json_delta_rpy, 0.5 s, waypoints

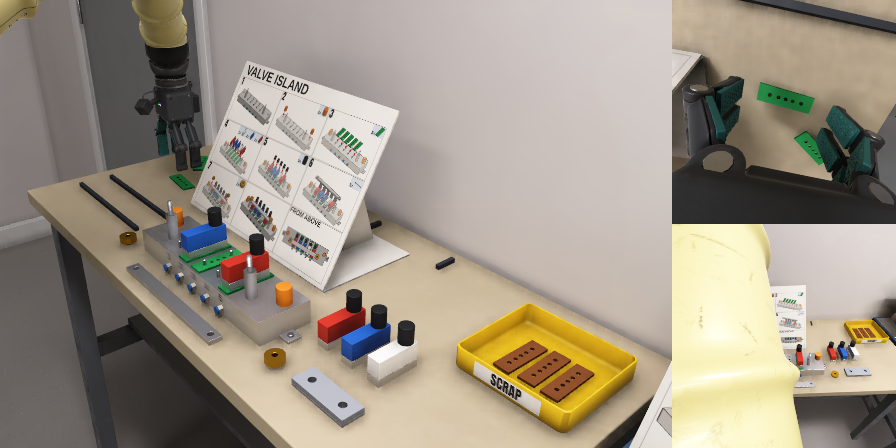R 783 87 59, 0 0 -100, 26 96 0, 94. Camera 17 -1045 570, 66 60 -45, 67 -74 0

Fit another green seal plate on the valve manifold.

{"arm": {"position": {"x": 2.5, "y": 0.9, "z": -47.3}}}
